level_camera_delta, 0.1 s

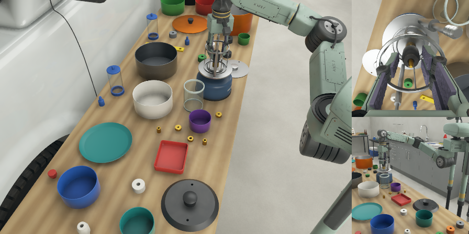R 153 654 1004, 0 100 0, -98 0 -20, 40. Base. Camera 847, -1 71 70, 100 1 0

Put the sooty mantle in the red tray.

R500501500500500500488 B500500500
